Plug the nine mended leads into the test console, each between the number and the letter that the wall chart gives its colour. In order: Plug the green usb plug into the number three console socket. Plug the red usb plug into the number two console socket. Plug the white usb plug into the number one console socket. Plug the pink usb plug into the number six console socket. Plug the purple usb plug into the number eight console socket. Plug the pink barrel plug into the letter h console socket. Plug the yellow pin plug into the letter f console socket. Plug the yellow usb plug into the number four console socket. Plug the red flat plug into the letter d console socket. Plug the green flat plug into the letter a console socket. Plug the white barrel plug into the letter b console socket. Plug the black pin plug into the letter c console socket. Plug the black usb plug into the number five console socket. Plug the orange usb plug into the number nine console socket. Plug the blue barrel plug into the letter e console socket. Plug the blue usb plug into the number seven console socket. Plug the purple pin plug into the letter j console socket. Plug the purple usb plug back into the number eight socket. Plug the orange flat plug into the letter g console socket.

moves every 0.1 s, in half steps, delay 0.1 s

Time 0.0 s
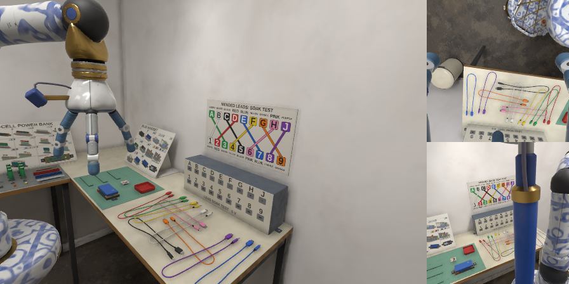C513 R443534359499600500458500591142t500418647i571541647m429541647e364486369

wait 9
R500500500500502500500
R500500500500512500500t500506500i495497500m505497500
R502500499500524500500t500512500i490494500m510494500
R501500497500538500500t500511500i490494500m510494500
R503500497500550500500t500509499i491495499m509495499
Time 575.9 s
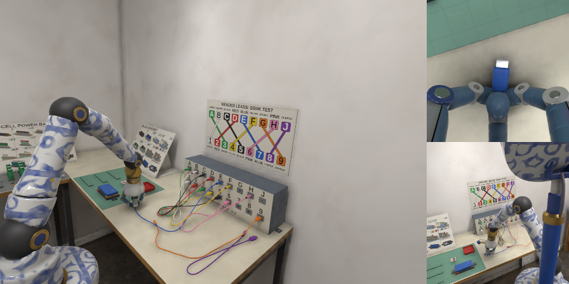C513 R417636480492598519600508500009t500493632i506507632m519489601e397521412

hold
Rt500498500i502498500m489506516
Rt500493501i507500501m473515529
Rt500492500i508500501m474515527
Rt500494500m478513518
Rt500499500i501500500
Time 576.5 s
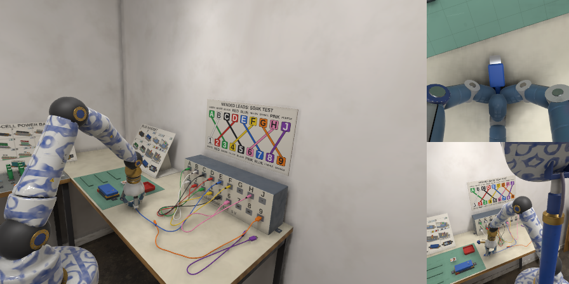C513 R417636480492598519600508500005t500485633i513506633m497502627e397521412

Rt500501500i499500500
R500498500t500502500
hold
R500498500
R500496500m498501502
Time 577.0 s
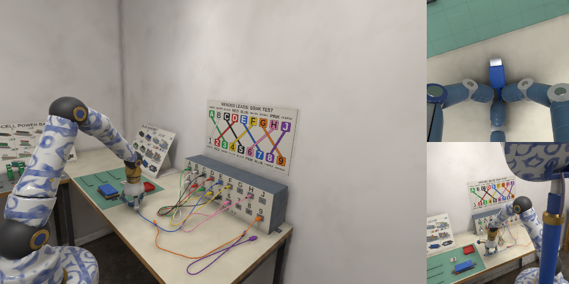C513 R417636480492598519600508499011t500486633i512506633m489506632e397521412

R500494500m499500501
R500488500
R502482499
R505482490
R508484482
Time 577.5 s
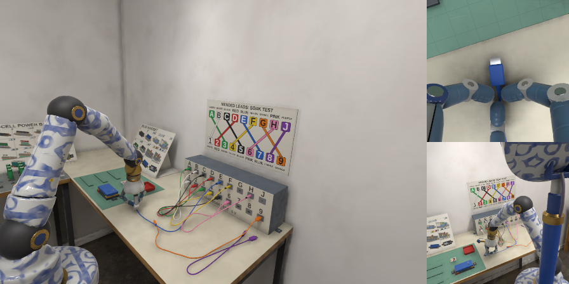C513 R418633480492598519600508499012t500486633i512506633m488507633e397520409

R508490486
R504496494
hold
hold
Rm507496501
Rm512493490
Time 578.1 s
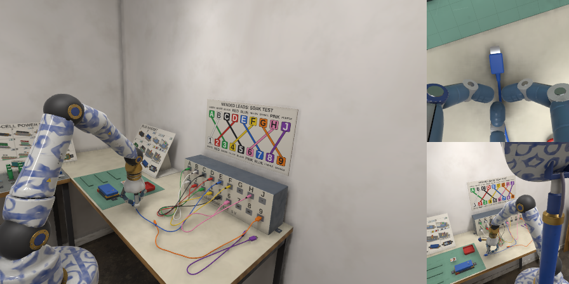C513 R419631477492598519600508499011t500486633i512506633m488507633e397519408

Rm512493490
Rm512493489
Rm510494488
Rm510494488
Rm509495487
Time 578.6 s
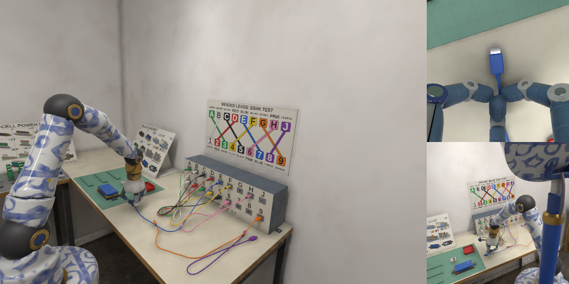C513 R419631477492598519600508499006t500486633i512506633m505497619e397519408

Rm508496487
Rm507496486
Rm506497486
Rm504498490
hold
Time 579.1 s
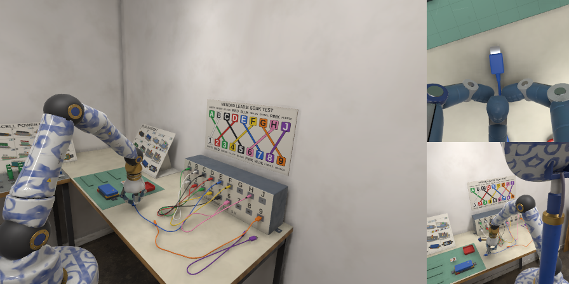C513 R419631477492598519600508499015t500486633i512506633m516491599e397519408

R500500500500498500500
R498504507500488500500
R496510512500478500500
R497518510500482500500
R501522504
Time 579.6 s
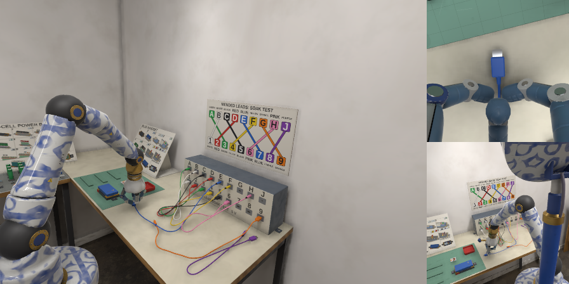C513 R418633479490598518599508510016t500487633i512506633m518490596e398521410

R500518500
R500514500
R499508503
R496504506
R494502507
